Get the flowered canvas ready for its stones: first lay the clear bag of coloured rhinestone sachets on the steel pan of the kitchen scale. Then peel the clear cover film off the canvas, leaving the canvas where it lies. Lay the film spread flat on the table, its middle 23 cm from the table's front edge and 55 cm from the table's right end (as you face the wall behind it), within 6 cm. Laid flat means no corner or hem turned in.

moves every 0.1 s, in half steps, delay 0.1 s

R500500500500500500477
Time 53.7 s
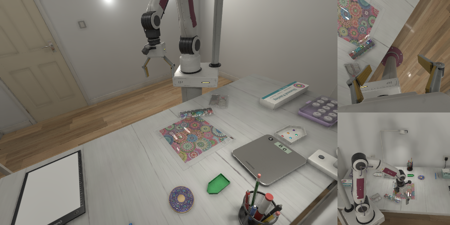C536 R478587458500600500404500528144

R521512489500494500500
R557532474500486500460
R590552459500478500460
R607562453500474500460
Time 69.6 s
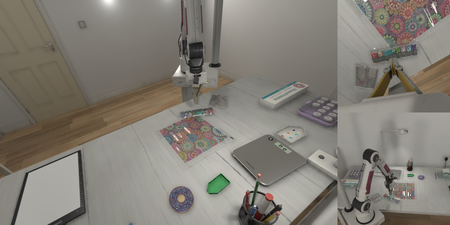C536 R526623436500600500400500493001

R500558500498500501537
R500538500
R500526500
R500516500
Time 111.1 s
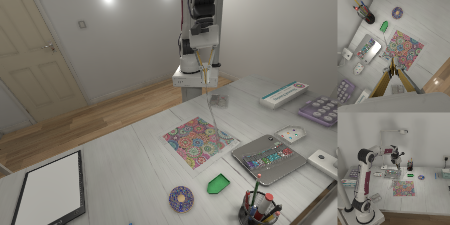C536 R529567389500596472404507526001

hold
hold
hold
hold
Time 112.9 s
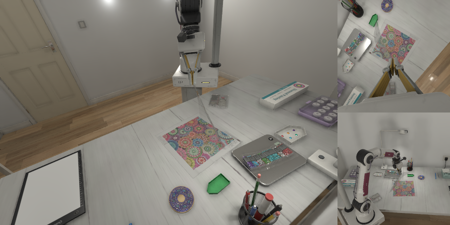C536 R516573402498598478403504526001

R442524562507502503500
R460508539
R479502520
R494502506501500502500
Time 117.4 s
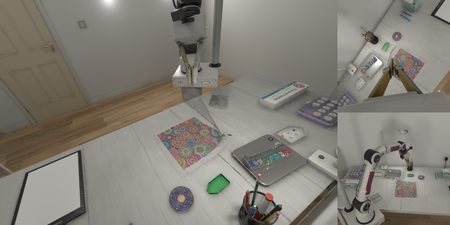C536 R515555368496591458403508525001

R603450542492498491500
R597438539492498491500
R588424533492498491500
R574416525490498492500
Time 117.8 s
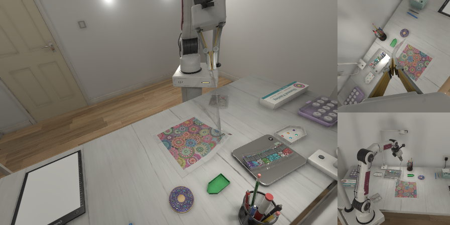C536 R532547375500589454404512524001

R547434516
R524464509495498496500
hold
hold
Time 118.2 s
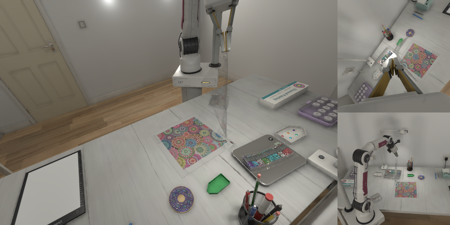C536 R542535379503587450404517522001

hold
hold
hold
hold
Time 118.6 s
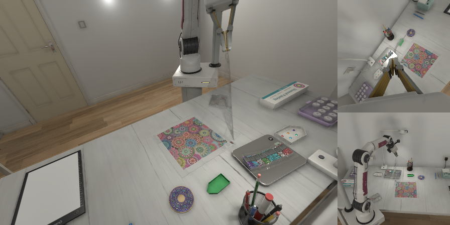C536 R542535379504586450404517522001

hold
hold
hold
hold
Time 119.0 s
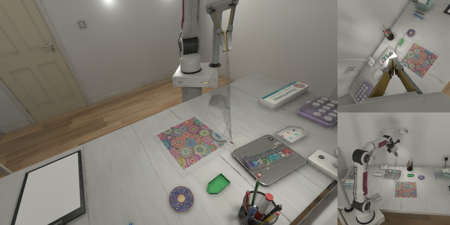C536 R542535379504586450404517522001

hold
hold
hold
hold
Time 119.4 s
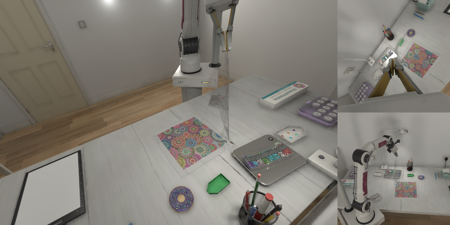C536 R542535379504586450404517522001

R460502485499502503500
R420506469499502506500
R386508455498502508500
R376510452496502509500
R375510453496504512500
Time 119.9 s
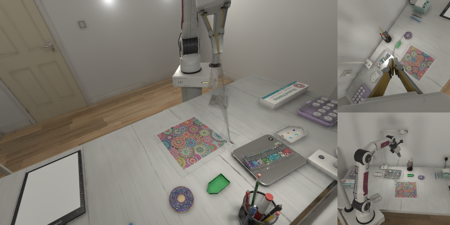C536 R532536375502586450404515522001

R375510453496504512500
R375512457497504511500
R374516460497504511500
R373524470502504511500
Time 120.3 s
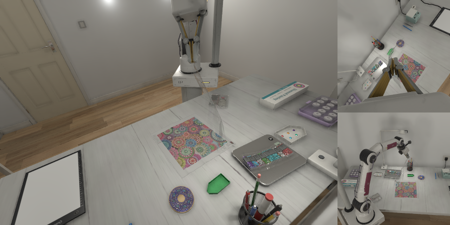C536 R512538367496585448403510524001

R373532477504502510500
R374536482505502509500
R374540486505502509500
R376544490508504509500
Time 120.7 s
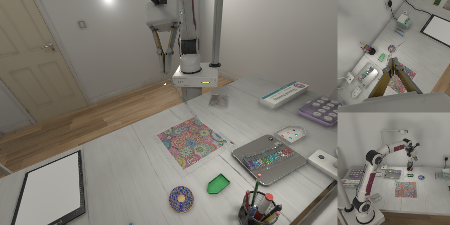C536 R491542362491586450403505525001

R376548494507504507500
R382558500509502506500
R386566509508502505500
R392574515507502503500
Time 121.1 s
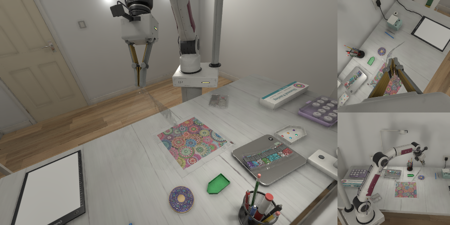C536 R470550361487588454404500527001

R394578518507502503500
R396580517508502502500
R396582517508502502500
R398584518
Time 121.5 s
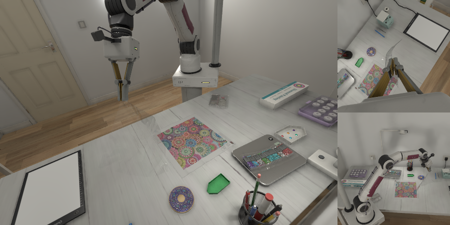C536 R452563363486589457404497527001

R404588519504500502500
R407590520503500501500
R409594521
R409596521502500499500
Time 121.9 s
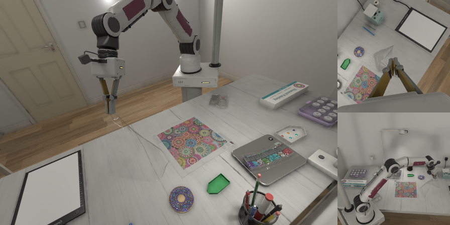C536 R436577366485591460404496527001

R412596521
R414594520
R418596520500500500500
R424594518499500498500
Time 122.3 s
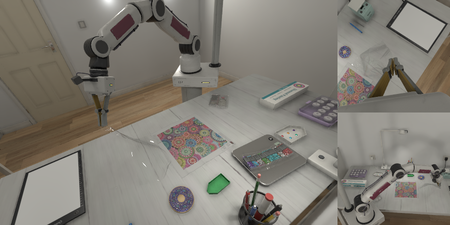C536 R421593369486591461404497527001

R431596517
R435594517496500498500
R438594517
R438590517496500498500
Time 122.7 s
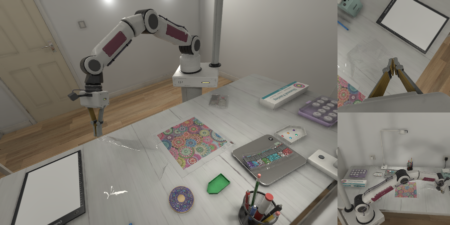C536 R409609372487591461404498527001

R444588516
R448580515497500499500
R455574514496500500500
R456570513496500500500
